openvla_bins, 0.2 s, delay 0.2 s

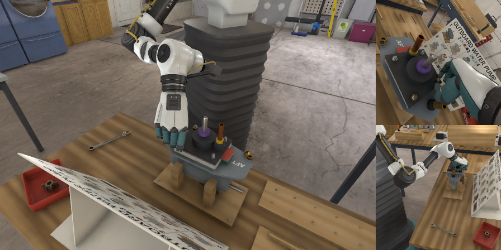R -22 51 545, -2 79 61, 0 61 -79, 6, tips 18 31 106, 18 61 108, 7 43 73, -10 40 65, -21 39 58. Base. Camera 562, 1 -79 -61

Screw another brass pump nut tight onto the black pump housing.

129 128 128 128 144 141 0 129 135 125 129 123 125 128 128 125 128 128 125 128 128 126 128 128 128
